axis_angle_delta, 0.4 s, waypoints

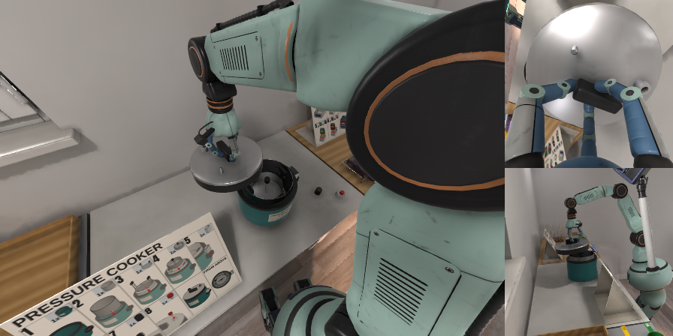R 425 190 1149, -1 1 -100, 93 36 -1, 28, tips 0 -28 144, 17 9 146, -16 9 146. Base. Camera 49 194 1511, 63 -14 -76, -21 -98 0

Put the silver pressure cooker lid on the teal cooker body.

position: -1.6 -9.7 -1.3; rotation: -0.19 -0.64 0.75 0.7; gripper: 2.5; thumb: 0.0 2.5 -1.2; index: -4.5 -1.9 -4.2; middle: 4.4 -1.9 -4.2
